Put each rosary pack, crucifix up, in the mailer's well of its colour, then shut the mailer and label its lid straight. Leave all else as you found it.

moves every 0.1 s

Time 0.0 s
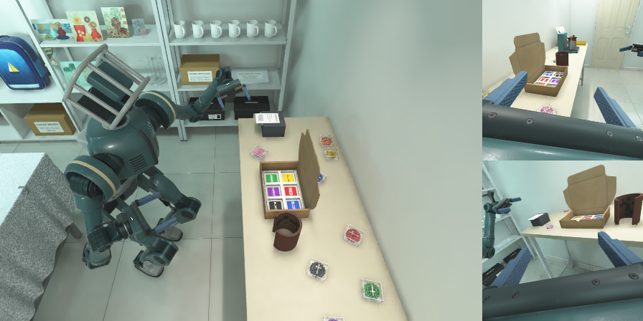C547 R444704384581506559559504419110e368767369 L502689509530507405407526473110e441746565

hold
R500499500 L500499500
R500495500e500495500 L500495500e500495500
R500489500e500488501 L500489500e500489500
R500483500e499483501 L500483500e500483500
R500479500e500479499 L500479500e500479500
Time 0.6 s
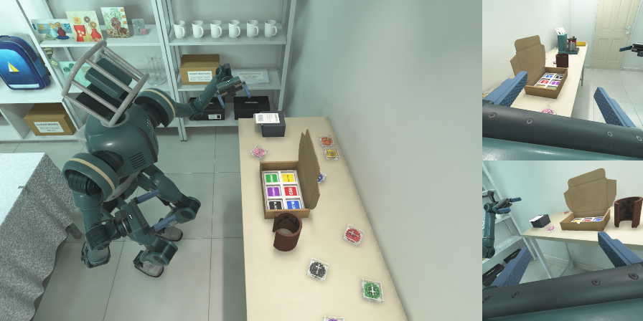C547 R444699384581506559559504419110e368762369 L502684509530507405407526473110e441742565

R500475500e502476496 L500474500e502476502
R500474500e503476495 L500474500e502475502
R500476500e501478498 L500477500e501477501
R500478500e500479500 L500479500e500479500
R500479500e500479501 L500479500e500479500
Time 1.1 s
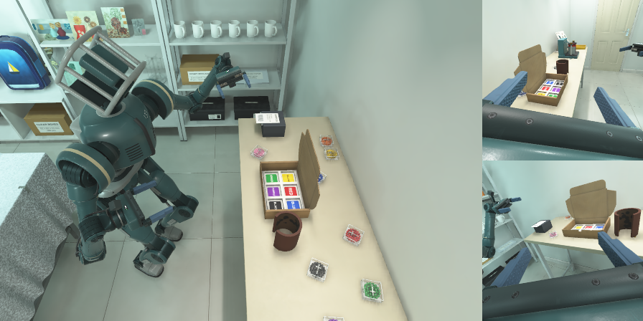C547 R444687384581506559559504419110e369750367 L502671509530507405407526473110e442729565

R500478500e500479500 L500478500e500478500
R500479500e499479501 L500479500e500479500
R500479500e499479501 L500479500e500479500
R500479500e500479500 L500479500e500479500
R500479500e500479501 L500479500e500479500
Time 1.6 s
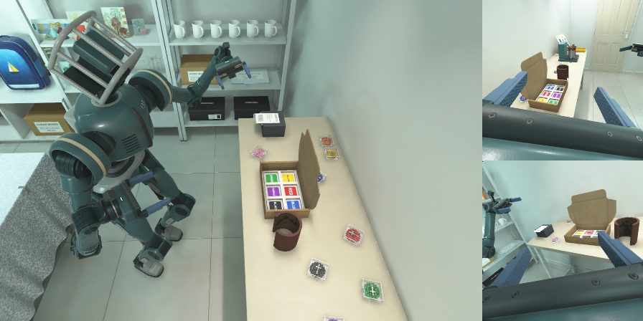C547 R444675384581506559559504419110e369739367 L502660509530507405407526473110e442718565

R500479500e500479501 L500479500e500479500
R500479500e500479501 L500479500e500479500
R500479500e500479501 L500479500e500479500
R500479500e500479500 L500479500e500479500
R500479500e500479500 L500479500e500479500
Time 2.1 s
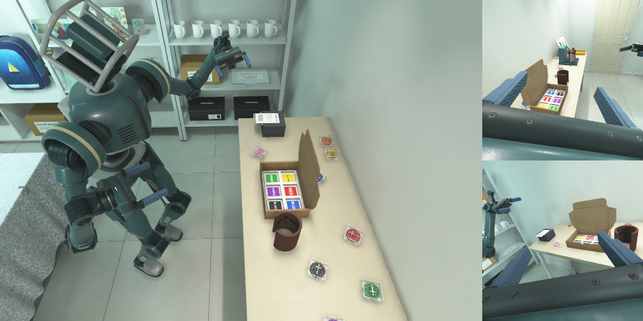C547 R444664384581506559559504419110e369728367 L502649509530507405407526473110e442707565

R500479500e500479500 L500479500e500479500
R500479500e500479500 L500479500e500479500
R500480500e499479501 L500480500e500480499
R500482500e498480504 L500482500e498481498
R500488500e497485507 L500488500e497486497
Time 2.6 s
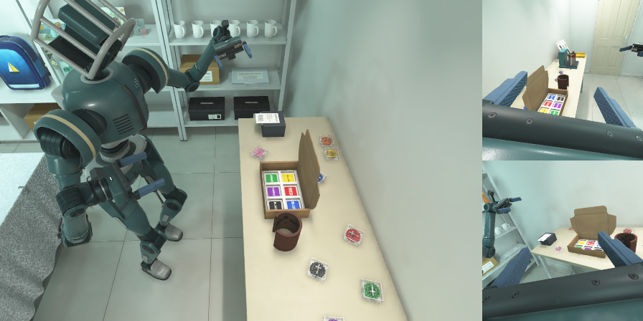C547 R444653384581506559559504419110e368717368 L502638509530507405407526473110e442696565

R500493500e498491505 L500493500e498492498
R500498500
hold
hold
hold
hold
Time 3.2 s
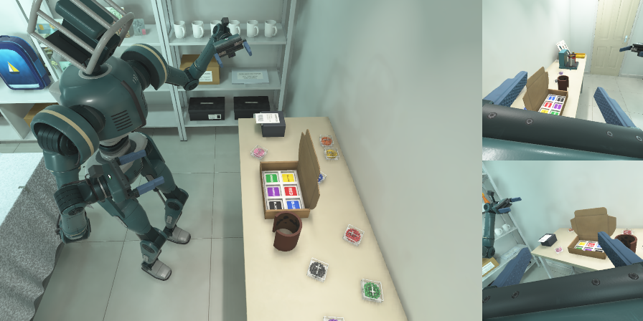C547 R444652384581506559559504419110e368715369 L502637509530507405407526473110e441694565

B503500501
B511498502
B523497504
L502501499 B535495507
B546494510
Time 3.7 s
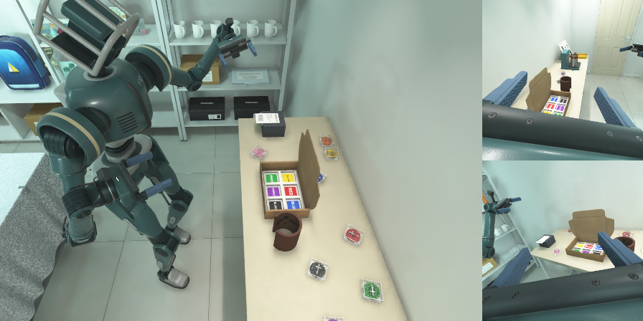C547 R452652381580506560559504420110e376715365 L509636507531507405408527472110e447694561

B554492511
B560491512
B565491513
B568491514
B567491514
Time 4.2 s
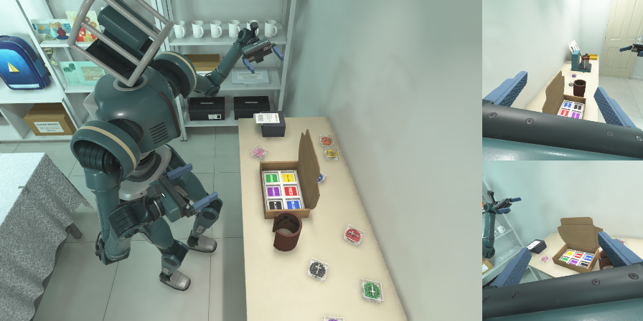C547 R484652369577506563563504422110e409715350 L535637498535507407409526468110e471694549

B562492513
B558492512
B550493510
B540494508
B529496506
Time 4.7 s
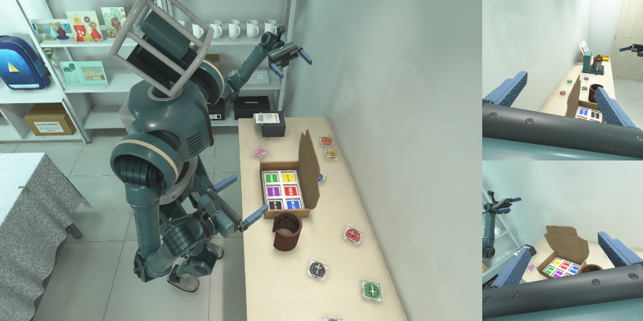C547 R514652360575506566566504425110e439715338 L560637490539507408410526464110e493694540

B516498504
hold
hold
hold
hold
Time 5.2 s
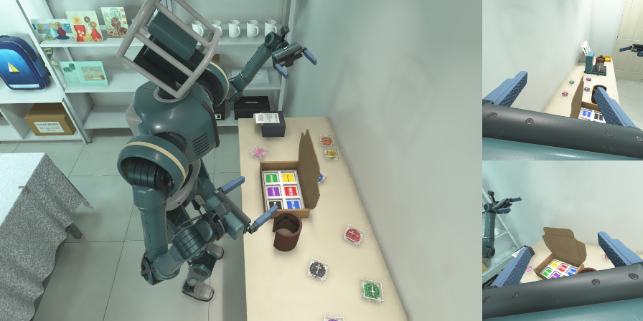C547 R517652359574506567567504426110e443715337 L562637490540507408411527463110e496694539

hold
hold
hold
R505495504502499493500 L508508496504505499496
R512489508505498485500 L517518492509510498490
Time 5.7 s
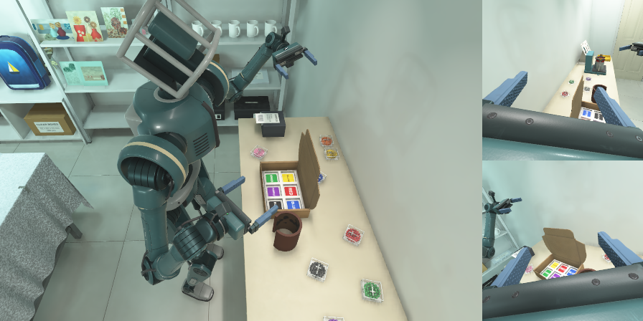C547 R518651360574503567567502426110e444715338 L564638489537508408410528466106e497693539

R518483512508497477500 L524530488514515498500
R520479514509496471495 L526539485517517498494
R521477514511497468500 L524546482519518498500
R520478512511498469500 L520547482518517499500
R513486507507499480500e518502528 L512532489512511500500
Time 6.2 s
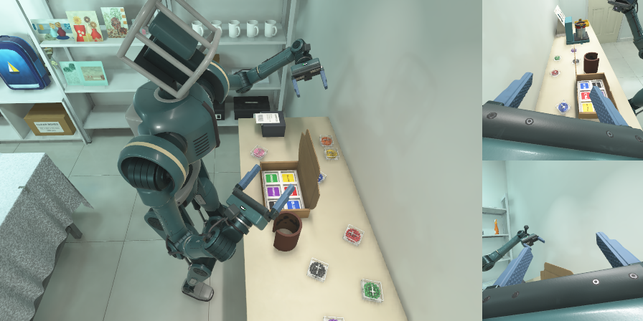C547 R528641366560458568567480428105e458721362 L576658481510535407406535503094e509682541

Re499500500 L504513496
R499500499500500499500e487500484 L499501499501500500493
R504495501504500492497e496500494 L503512493506504500500
R515487504509499479500e519499521 L512533485514510501500
R517487504509499479500e525497525 L513535485514510501500
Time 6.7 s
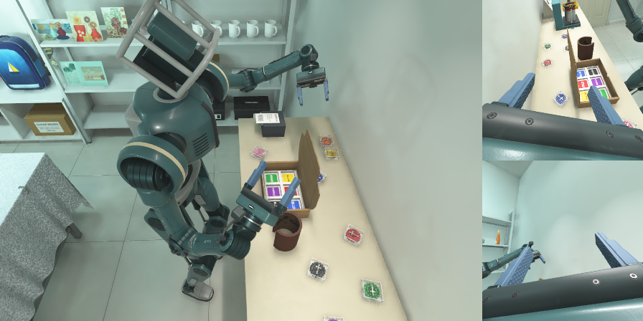C547 R532637367549441564562472427102e460721364 L579667477500547412407533517087e515680538

R509493502505500489500e509498506 L507518492507506501500
R500498500e493501487
R502497499502501495500e496500488 L501505497504502500493
R514491497509502485497 L510524487512508501500
R519488496512502481500e531494526 L514532482515511502500
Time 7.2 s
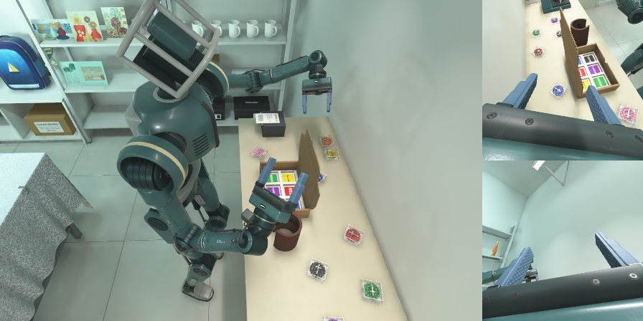C547 R536634367537427558556468423102e465720366 L582676473491558419409529531080e522679533

R513492498508501487500e517496507 L509522488510508501500
Re496500482 L502506497
Re488501474
R500501499501500500496e489501475 L500500499
R512498486509504496500e505499500 L505516490506504501500
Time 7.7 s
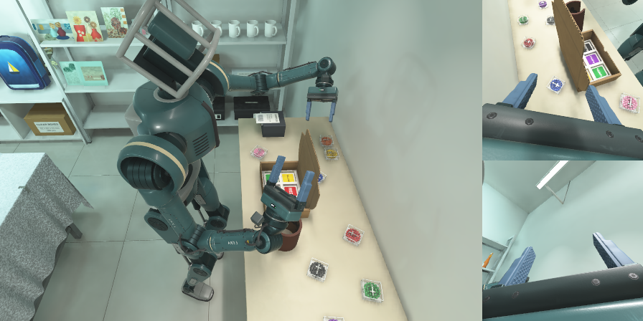C547 R539631366528419552551467421095e466719361 L584681470485565425411525539080e527678529

R525495469519510492495 L509535479513510502500e521493479
R534499454525515498500 L510546472516513502500
R537510447527516508495e512496526 L508549473515512501500
R539522448525516517500e499501513 L504549472513511500500
R543532453522516524496e493503504 L503548472511510499500
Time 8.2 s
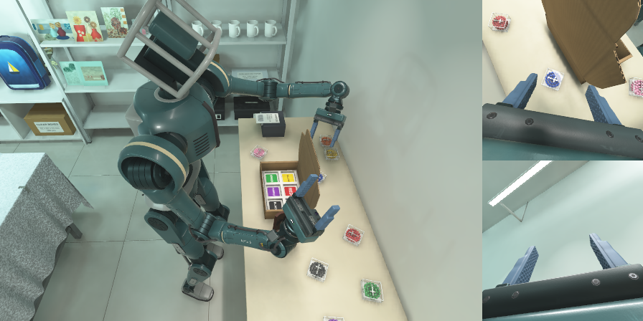C547 R555634344540409508529504405085e474718373 L588703457470580448421510560080e537678514

R546540462519514529500e492503500 L503547473510509500500
R546545471516511532500 L502544476509507500500
R544549478513509533500 L501536480507506499500
R542551482511507534500 L500528485505505499500
R540555486509505535500 L501516491
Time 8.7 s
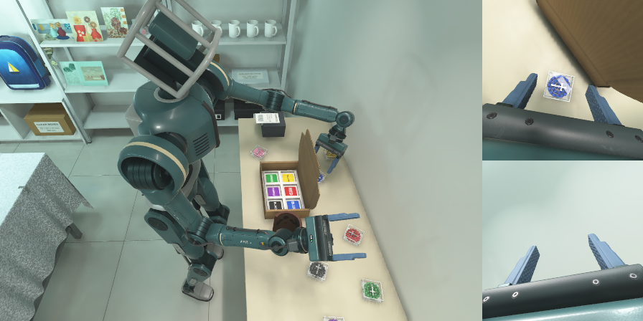C547 R579657329580445475498539408081e471719367 L588724446464586464430501571080e541681499

R537557489506504535500 L500506496
R534559492503501536500e501482430
R532561494500499537500e507472430
R528562496497496537500e514465438
R524562496496494537500e520462450
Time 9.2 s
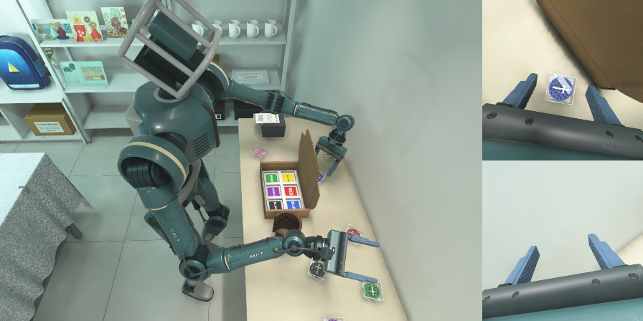C547 R597687325596503473473533410081e473709336 L588726444464586465430500572080e541681498

R521562498495492537500e526462462
R518559500494491536500e531463476
R515554500494491533500e533467489
R513549501494490530500e535471501
R510541502495491525500e531478508
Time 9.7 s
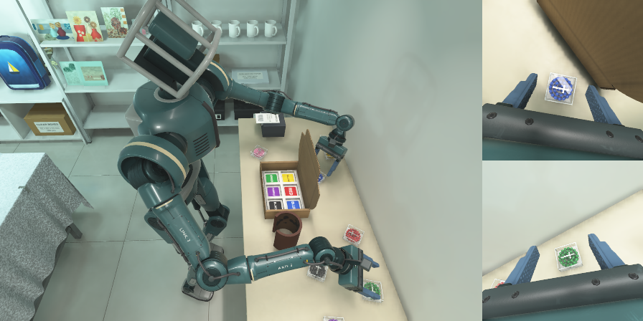C547 R607717325581557484475507403081e488691325 L588726445464586465430500572080e541681498

R507531503496492520500
R503518502498495512500
hold
R500501500 L500500500
hold
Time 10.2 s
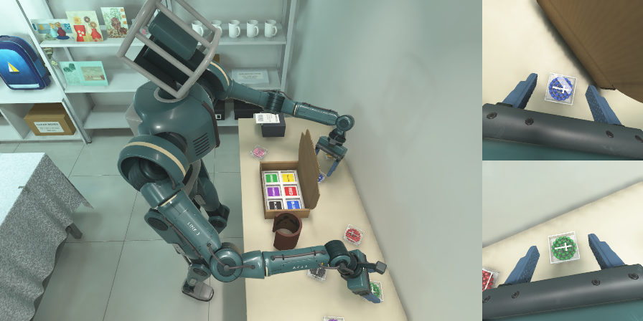C547 R609725326570571487482500402081e496687328 L588726445464586465430500572080e541681498

R501501500500500500496 L500501500501500500496
R504509501500501500500 L500508500
R507520501500502500497 L499517500500500500496
R508526501 L498523501
R508526501500501499500 L498522501
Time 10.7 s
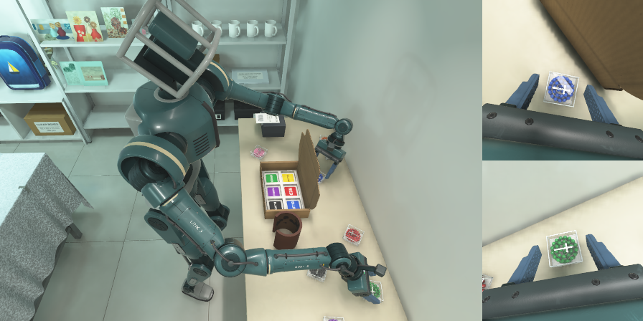C547 R612732326569571486480500402074e499687333 L588732445464587465430500572074e540683497

R505522500500501499500 L499518500
R502518499 L499514500
R501511499 L499509500
L500504500
hold
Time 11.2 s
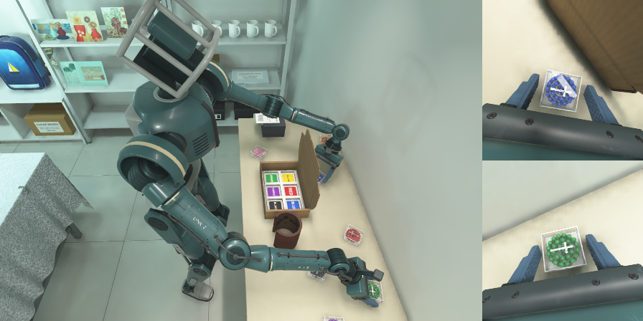C547 R613739326570570486480501402074e501688337 L587738445464587465430500572074e540685496

hold
R499493501499500501505
R497483501499500501506
R493476501
R488478502500501500500
